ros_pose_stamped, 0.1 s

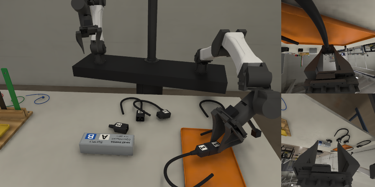R 301 -222 215, 44 31 -84, -57 82 1, 62. L 636 364 55, 45 -63 -63, 81 59 -2, 34. Camera 1193 266 539, -84 -23 -49, -26 97 -1
right_pose: {position: {x: 0.3008, y: -0.2225, z: 0.2151}, orientation: {x: -0.285, y: 0.916, z: 0.087, w: 0.268}}
right_gripper: {position: 0.0620}
left_pose: {position: {x: 0.6363, y: 0.3641, z: 0.0552}, orientation: {x: 0.404, y: 0.808, z: -0.202, w: 0.380}}
left_gripper: {position: 0.0341}

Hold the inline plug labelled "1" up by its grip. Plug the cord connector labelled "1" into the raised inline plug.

right_pose: {position: {x: 0.3008, y: -0.2225, z: 0.2150}, orientation: {x: -0.286, y: 0.916, z: 0.088, w: 0.268}}
left_pose: {position: {x: 0.6346, y: 0.3655, z: 0.0397}, orientation: {x: 0.404, y: 0.811, z: -0.199, w: 0.374}}
left_gripper: {position: 0.0241}
